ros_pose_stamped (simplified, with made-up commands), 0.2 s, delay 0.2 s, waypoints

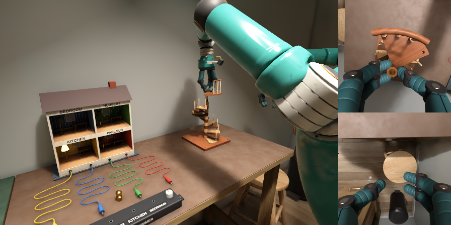R 447 -300 938, 0 0 -100, 100 4 0, 30, tips 0 -24 145, 12 23 146, -12 23 146. L 558 41 1041, -6 -2 -100, -14 99 -1, 7, tips 0 11 145, 12 -13 146, -12 -13 146. Base. Camera -67 642 1183, 81 -51 -29, -54 -84 -2
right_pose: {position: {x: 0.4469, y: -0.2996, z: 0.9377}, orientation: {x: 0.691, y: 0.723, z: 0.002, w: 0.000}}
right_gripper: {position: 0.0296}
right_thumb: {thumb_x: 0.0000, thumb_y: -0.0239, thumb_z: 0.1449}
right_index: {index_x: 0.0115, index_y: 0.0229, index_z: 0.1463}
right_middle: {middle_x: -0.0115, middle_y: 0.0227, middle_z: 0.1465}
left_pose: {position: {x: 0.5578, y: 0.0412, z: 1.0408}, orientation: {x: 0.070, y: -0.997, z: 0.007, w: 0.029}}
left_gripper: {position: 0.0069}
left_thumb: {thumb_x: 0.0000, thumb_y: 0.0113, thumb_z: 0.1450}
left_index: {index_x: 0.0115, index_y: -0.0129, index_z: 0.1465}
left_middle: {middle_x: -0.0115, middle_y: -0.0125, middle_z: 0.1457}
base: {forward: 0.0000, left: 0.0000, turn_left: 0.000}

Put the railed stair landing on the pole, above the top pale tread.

right_pose: {position: {x: 0.4468, y: -0.2997, z: 0.9377}, orientation: {x: 0.691, y: 0.722, z: 0.002, w: 0.000}}
right_gripper: {position: 0.0301}
right_thumb: {thumb_x: 0.0000, thumb_y: -0.0240, thumb_z: 0.1449}
right_index: {index_x: 0.0115, index_y: 0.0220, index_z: 0.1466}
right_middle: {middle_x: -0.0115, middle_y: 0.0219, middle_z: 0.1466}
left_pose: {position: {x: 0.5583, y: 0.0413, z: 1.0357}, orientation: {x: 0.022, y: -0.999, z: 0.006, w: 0.029}}
left_gripper: {position: 0.0000}
left_thumb: {thumb_x: 0.0000, thumb_y: 0.0013, thumb_z: 0.1410}
left_index: {index_x: 0.0115, index_y: -0.0029, index_z: 0.1425}
left_middle: {middle_x: -0.0115, middle_y: -0.0075, middle_z: 0.1436}
base: {forward: 0.0001, left: 0.0004, turn_left: 0.000}
